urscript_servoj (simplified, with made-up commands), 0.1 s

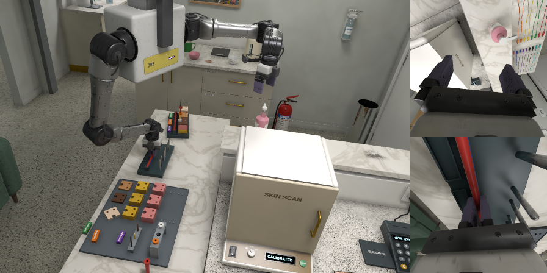R joints -9 13 -85 89 -8 -75 148, -6 21 50, 0 0 -100, 87 49 0, 10. L joints 87 47 -81 112 91 -97 65, 485 209 560, 0 0 -100, 0 100 0, 94. Torso joints 663. Base. Camera 1034 -961 1134, -48 68 -56, 78 62 7
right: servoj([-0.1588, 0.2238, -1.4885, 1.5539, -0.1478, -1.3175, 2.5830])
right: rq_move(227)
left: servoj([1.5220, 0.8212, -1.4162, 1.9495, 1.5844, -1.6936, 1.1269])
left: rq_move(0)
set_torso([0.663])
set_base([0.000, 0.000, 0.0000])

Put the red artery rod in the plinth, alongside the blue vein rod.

right: servoj([-0.1589, 0.2233, -1.4887, 1.5523, -0.1483, -1.3168, 2.5829])
right: rq_move(238)
set_base([0.000, 0.000, 0.0003])
